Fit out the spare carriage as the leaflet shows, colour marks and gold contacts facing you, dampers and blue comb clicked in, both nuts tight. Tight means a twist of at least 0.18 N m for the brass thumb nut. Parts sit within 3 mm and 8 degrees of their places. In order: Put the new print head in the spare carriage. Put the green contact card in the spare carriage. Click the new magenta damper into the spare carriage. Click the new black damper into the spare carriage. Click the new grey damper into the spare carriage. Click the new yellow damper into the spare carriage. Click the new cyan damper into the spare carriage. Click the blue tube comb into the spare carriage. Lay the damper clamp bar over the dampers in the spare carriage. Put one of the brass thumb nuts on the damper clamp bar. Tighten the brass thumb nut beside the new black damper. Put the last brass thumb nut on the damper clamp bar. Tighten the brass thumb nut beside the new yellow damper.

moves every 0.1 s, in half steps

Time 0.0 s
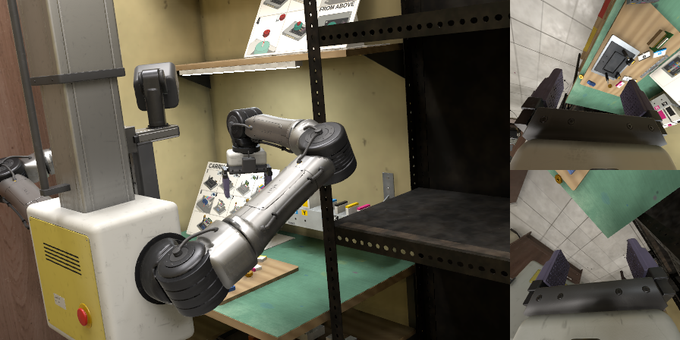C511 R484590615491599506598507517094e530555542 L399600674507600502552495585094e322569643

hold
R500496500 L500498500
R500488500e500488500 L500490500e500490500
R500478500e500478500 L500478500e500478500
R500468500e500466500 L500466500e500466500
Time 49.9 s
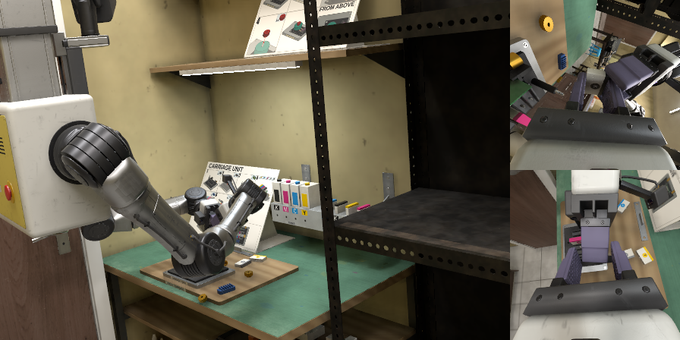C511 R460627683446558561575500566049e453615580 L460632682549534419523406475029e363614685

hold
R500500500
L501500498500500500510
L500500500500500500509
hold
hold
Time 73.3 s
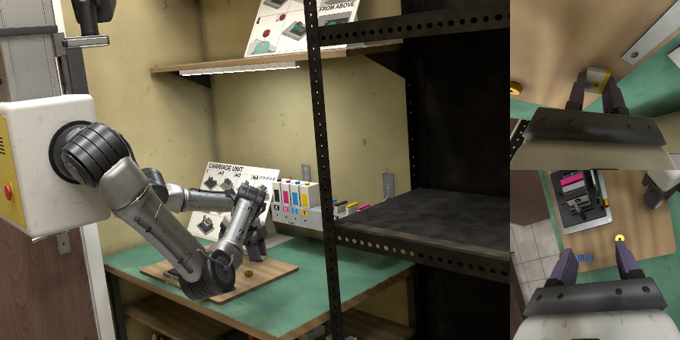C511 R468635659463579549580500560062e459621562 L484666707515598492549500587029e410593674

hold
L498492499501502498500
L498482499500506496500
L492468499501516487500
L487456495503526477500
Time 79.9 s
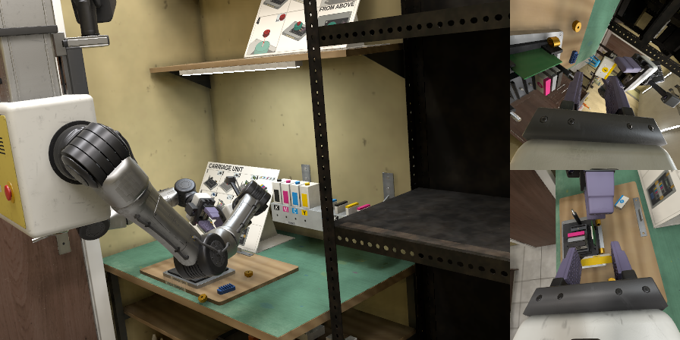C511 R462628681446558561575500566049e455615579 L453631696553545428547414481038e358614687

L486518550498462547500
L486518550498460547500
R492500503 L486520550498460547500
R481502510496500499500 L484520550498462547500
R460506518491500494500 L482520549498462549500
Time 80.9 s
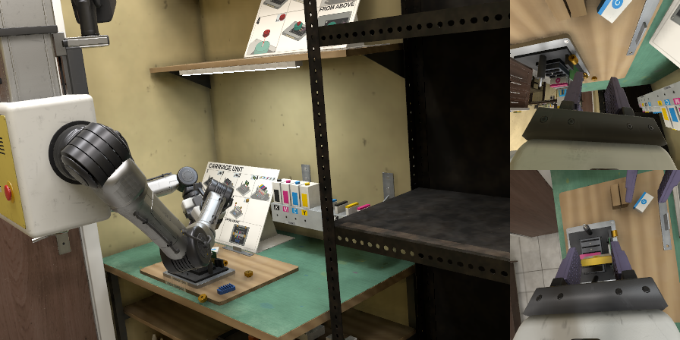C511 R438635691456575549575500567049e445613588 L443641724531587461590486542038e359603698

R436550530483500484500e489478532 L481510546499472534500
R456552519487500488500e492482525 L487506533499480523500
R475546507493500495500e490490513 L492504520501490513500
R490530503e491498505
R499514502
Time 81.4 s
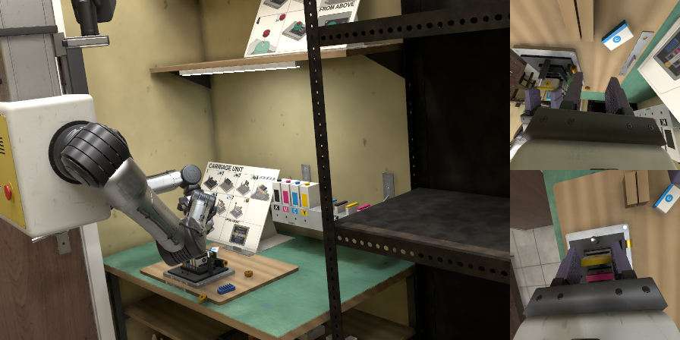C511 R429646695461582543575500567049e442610594 L440643731522591464585500553038e363599700

R500504500
R500500500
hold
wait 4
R500502500499500497500
R503504499
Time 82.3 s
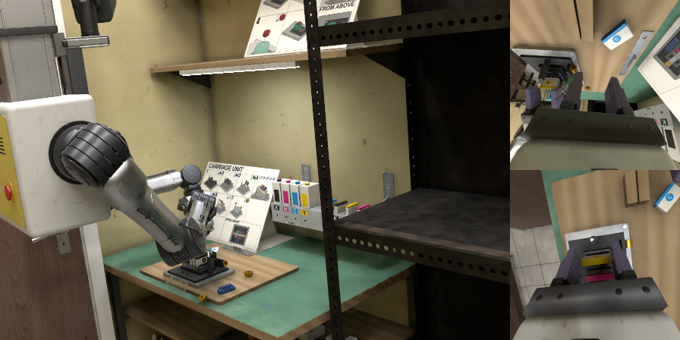C511 R429647695462582543575500567049e442610594 L440643731522591464585500552038e363599700

R503506499
R501508498e507498499
R500510500e511496500
R502510501e513496501
R500510500e508498501
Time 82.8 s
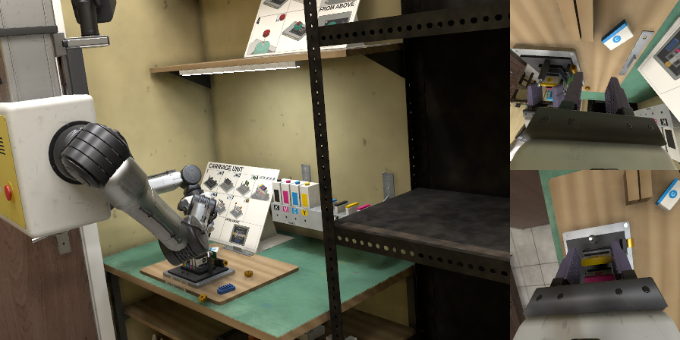C511 R430649695462582543575500567049e443609594 L440643731522591464585500552038e363599700

R500510500
R500514500
R500518500
R501520498
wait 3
R501510498
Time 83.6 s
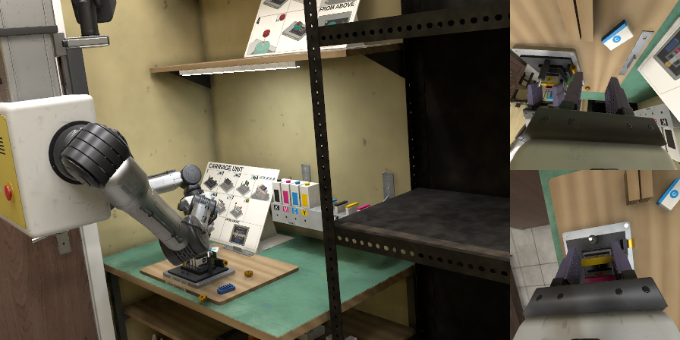C511 R429649695462582543575500567049e444609594 L440643731522591465585500552038e363599700

R501502498498500499513
hold
R500500500
hold
hold
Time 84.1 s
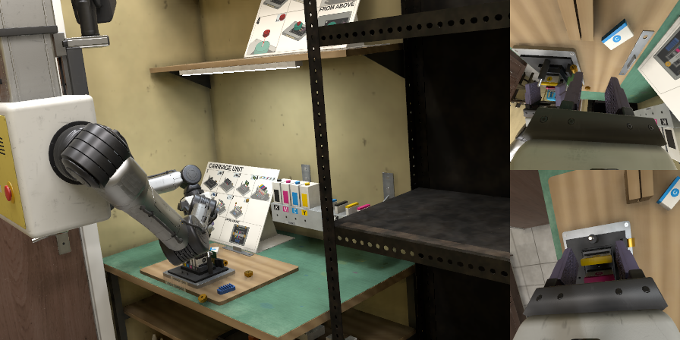C511 R430650695462582542575500567062e444609594 L440643731522591464585500552038e363599700

R500500500
hold
hold
R500492500 L501502503501508498500
R503480497 L503504503504518495503
R516462492501502498500 L505504504508532490500
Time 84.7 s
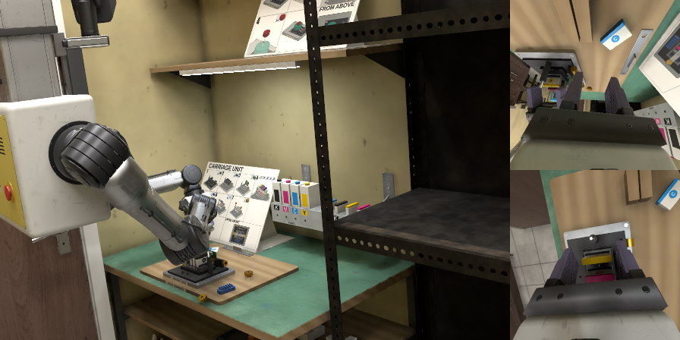C511 R430648695462582542575500567062e444609594 L441643731521591464588498547038e364598700

R529452482 L505506504512546487500
R547448469500504500500 L505506504513554484500
R563448461 L505506504514558482500
R573456452499506502500e554504457 L505508504514558482500
R579464450500506500500 L505508504516558483500
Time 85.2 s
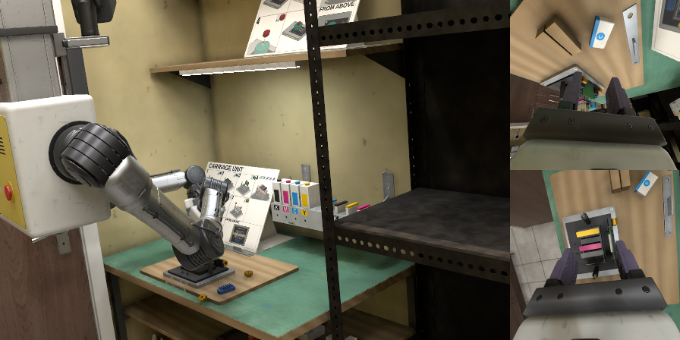C511 R443634686464582544577500564062e455611586 L442645732518592466598481499041e367596701

R581472449500506500500 L503508503516558483500
R579476448 L503508503515558484500
R577482449500504500500 L502506505513558484500
R572484456500504500500 L503506503513560484500
R552490467 L503508503512560486500
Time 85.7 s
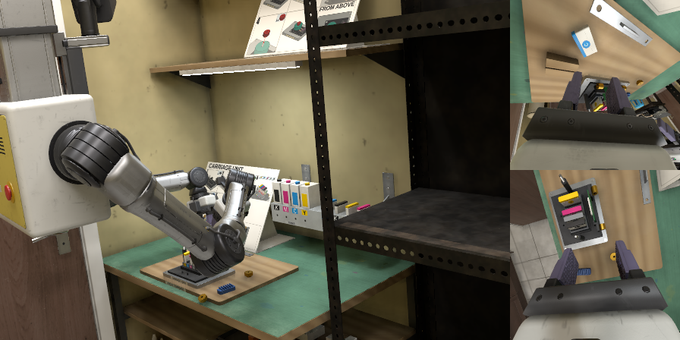C511 R464628673466582546580499560062e466611574 L443647733515594469578470446041e369594702

R532496479 L502508505510560485500
R515500491500502500500 L502506505510560485500
R505500498 L500508504510560487500
L501508503510560487500
R500500500 L503506503510560487500
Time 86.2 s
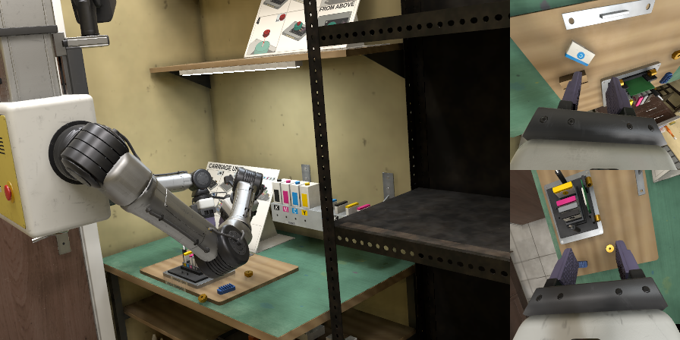C511 R469627670467582546580499559062e468611572 L443649734510595471533469411041e372593702

L503508503510560487500
L503508503510560487500
L501508503510560487500
L503506503509560489500
L503508503507562488500
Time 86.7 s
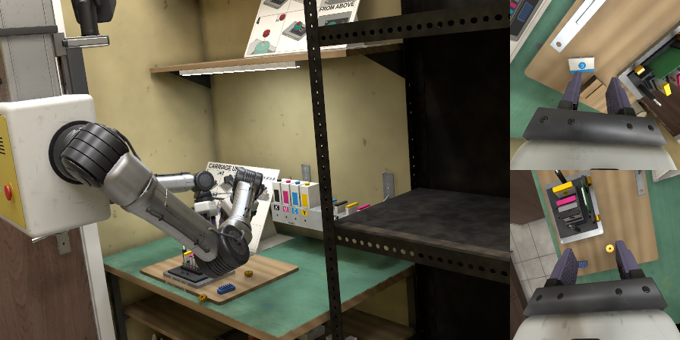C511 R469627670467582546580499559062e468611571 L444651735507597475476477406041e374591702

L503508503507560488500
L501508503506560490500
L501508503506562490500e509490504
L503508503506562490500
L500508504504560489500
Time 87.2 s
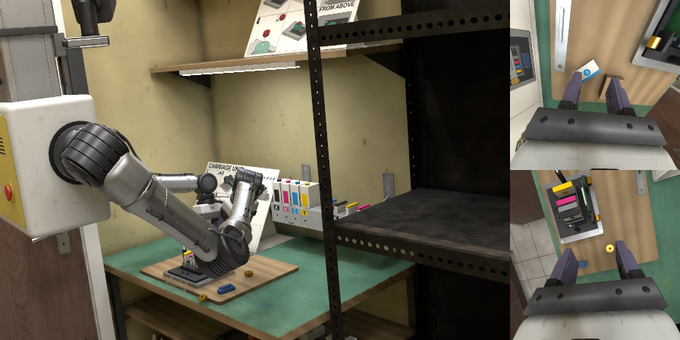C511 R469627670467582546580499559062e468611571 L444653736503597478426487434041e377590702

L501508503504562491500
L501508503506562491500
L503510503506560491500
L501512503504560491500
L501518503503550493500
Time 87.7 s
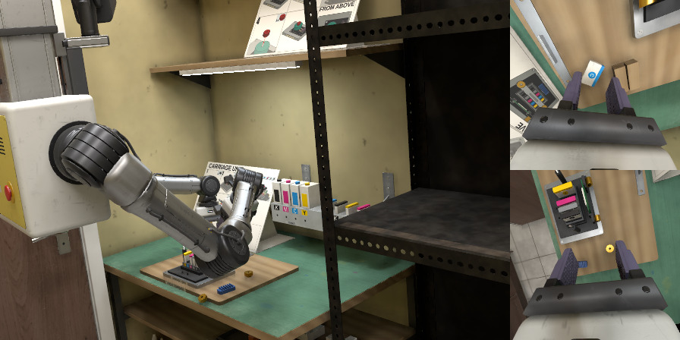C511 R469627670467582546580499559062e468611572 L445656737500598481401497484041e380589701

L501522503505538493500
L502520501504524495500
L498516499501512498500
L500510500
hold
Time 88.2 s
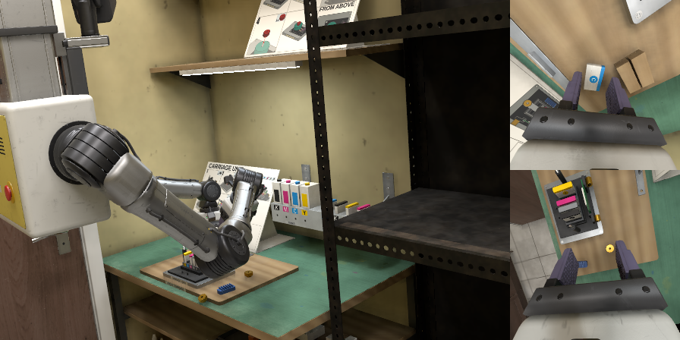C511 R469627670467582546580499559062e468611572 L445660737499599483400500504041e382590700

hold
hold
hold
L500506500
L501512498
L501520498
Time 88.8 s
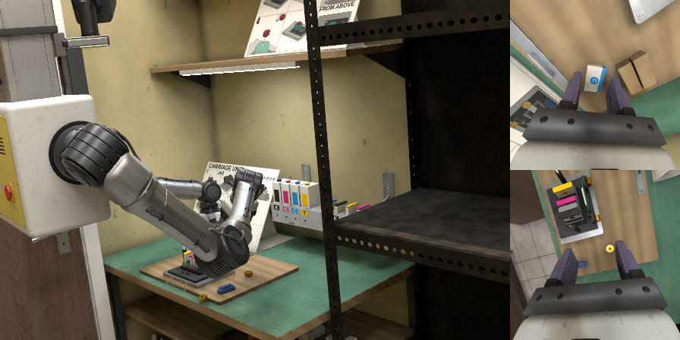C511 R469627670467582546580499559062e468611572 L445661737499599483400500504041e383590699

L500526500500500500484
L502522501
L503514499
L500508500
hold
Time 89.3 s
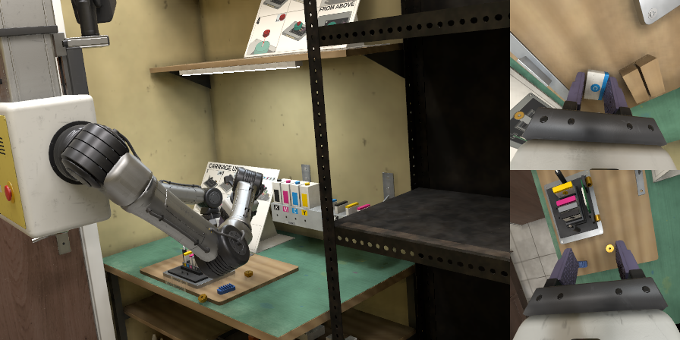C511 R469627670467582546580499559062e468611572 L445666737499599483400500504033e387591696

hold
hold
L500500500500498500495
hold
hold
R507500509503498503500 L500492500497498501500
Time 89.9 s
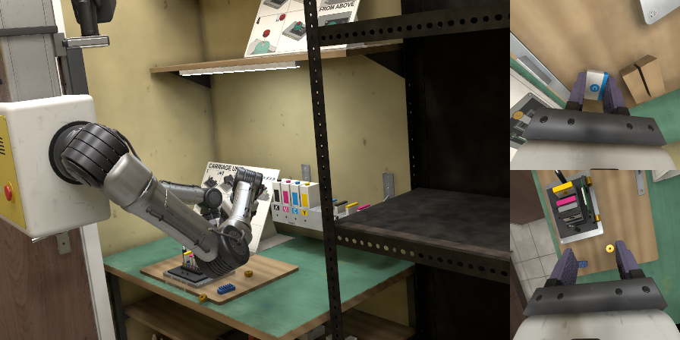C511 R469627670467582546580499559062e468611572 L445666737500599483400500503029e387591696

R515500521508496507503 L501480496496494500500
R525500538516494513500 L507466492493482497500
R533502552523494518500 L509460484489468496500
R534510561526492521500 L513462477483454495500
R530516564526492521500 L517468474478446495500
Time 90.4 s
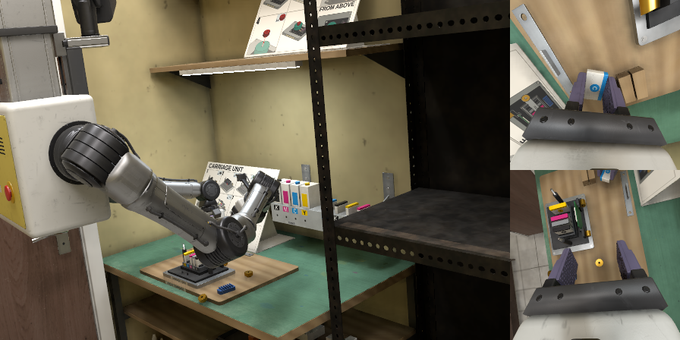C511 R475629681453569555577501564065e467607580 L447658734507597475402502480029e380591700

R518520557522494515500 L518474471476442495500e467510508
R502524544513496510500 L518478471476442495500
R492522525507498505500 L516480470476444495500
R493514512 L519482469474444496500
R498506506 L519482469470446499500
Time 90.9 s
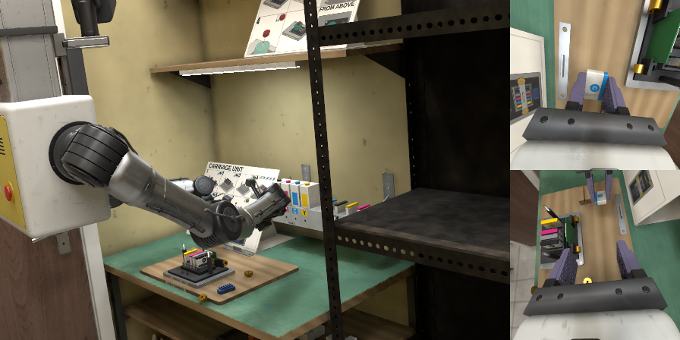C511 R476634691445558561574500567065e464600590 L452652726528589464426496433029e371595700

L521482470466448499500
R502500501 L521482470462450502500
L520486467460452503500
L520486467460454503500
L520486467460454503500
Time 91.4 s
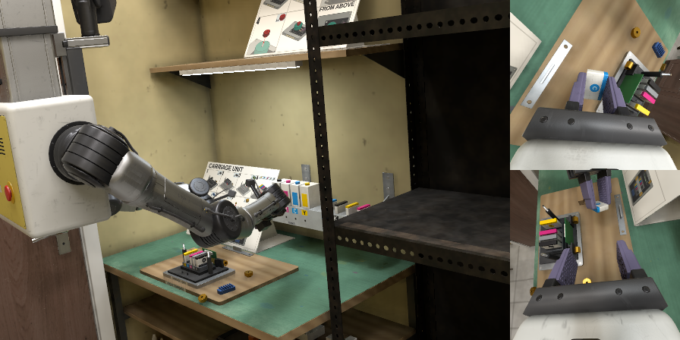C511 R476634691446558561574500567065e464600590 L458648718546575452463467413029e368601697

L519486469459456505500
L521486470456458508500
L521488470453462509500
R500500500 L522490468451464508500e499516482
L522490468449466509500e499518482
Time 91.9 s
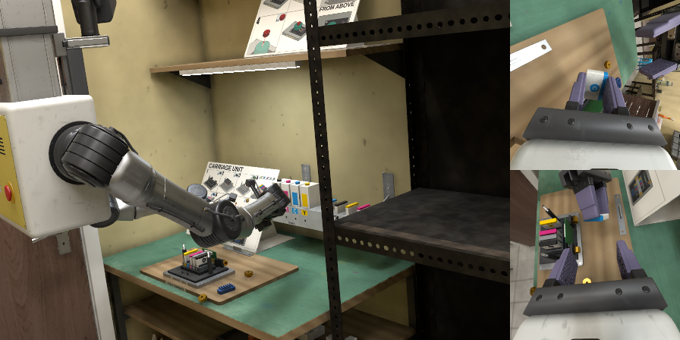C511 R476634691446558561574500567065e464600590 L463644709561557445498431427029e366607692

L522490468449468509500e502522479
L525492465449470509500
L529494460451472508500
L532502459460476508500
L532506459472482506500
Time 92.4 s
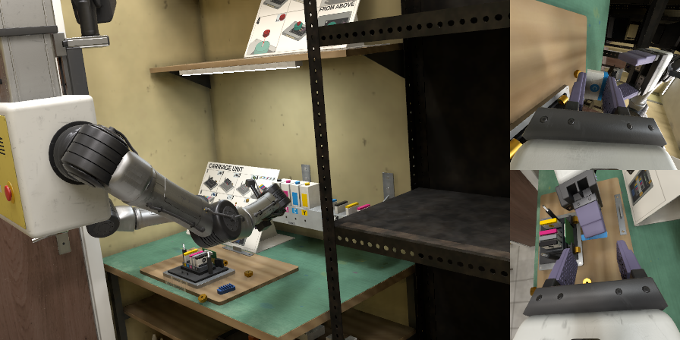C511 R476634691446558561574500567065e464600590 L470643699572537442520408467029e367613685

L525508469484490502500
L516506481
L507504492
hold
L500502500
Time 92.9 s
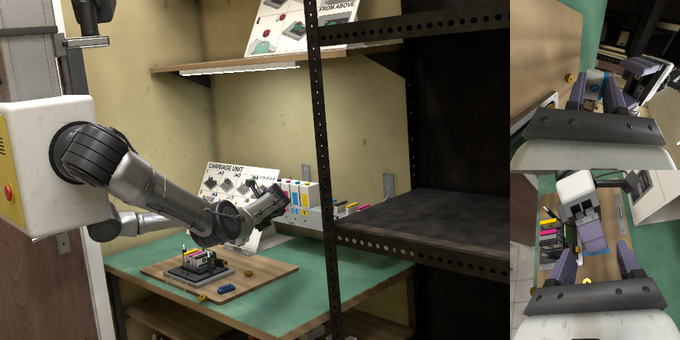C511 R476634691446558561574500567065e464600590 L474644695575534443523406475029e369615682

hold
hold
hold
R497504501
R496506505
R492512510
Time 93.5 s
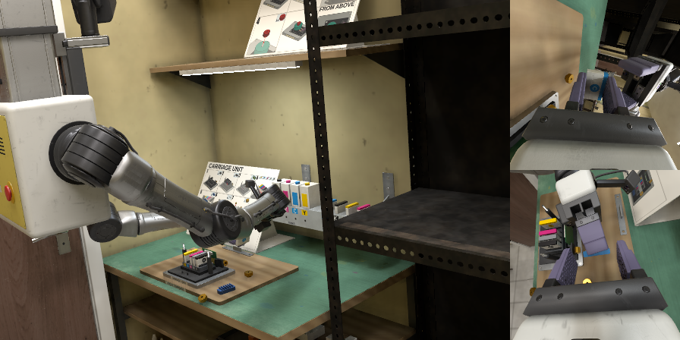C511 R476635691446558561574500567065e464600591 L475644694575534443523406474029e369615682

R489514511
R488516513
R488516513500500500477
R492512510
R493508506
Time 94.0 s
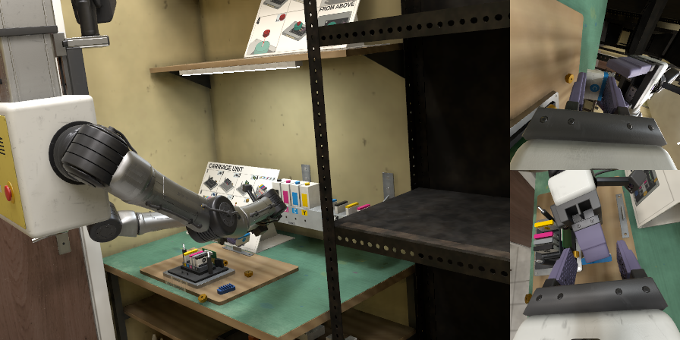C511 R473638694445558561574500567065e462598594 L474644694575534443523406474029e369615682

R497504503
hold
hold
hold
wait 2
R500500500500500500490 L500500500500500500510
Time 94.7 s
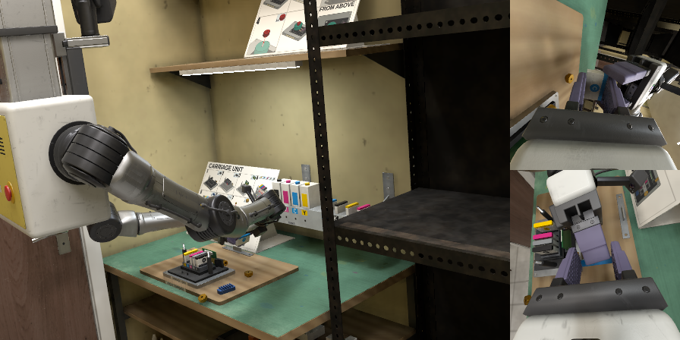C511 R473639695446558561574500567049e461597595 L474644694575534443523406474029e369615682

L500500500500500500509
hold
hold
L495496507
L485492516
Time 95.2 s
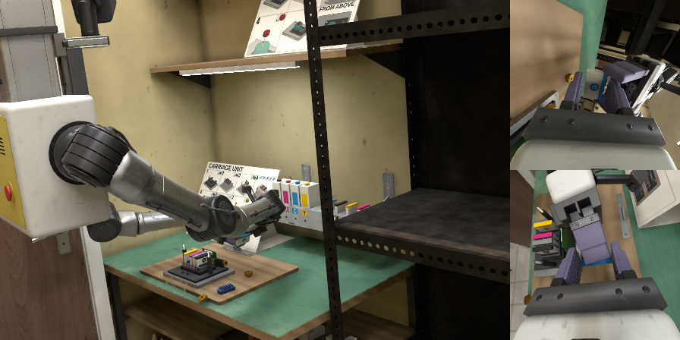C511 R473639695446558561574500567049e461597595 L474643695575534443522406474038e369615682

R504502495 L477488525
R512506487 L476488527
R515508484 L483490521
hold
hold
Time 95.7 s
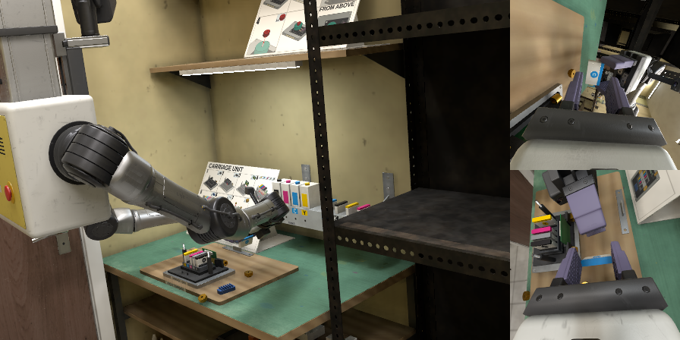C511 R475640692446558561574500567049e462599593 L469641700575534443523406474038e366614685

R500500500
hold
L496500505500498504500
L488500513501498509500
L475502524503494520500
L463504537504490534500
